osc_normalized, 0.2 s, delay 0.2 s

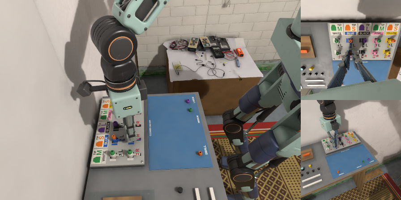R 530 287 45, 0 -1 -100, 40 -91 1, 10. Base. Camera 416 611 514, 11 -69 -72, -99 -13 -4

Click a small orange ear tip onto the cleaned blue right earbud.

[0.000, 0.000, 0.013, 0.000, 0.000, 0.000, 0.74, 0.000, 0.000, 0.000]
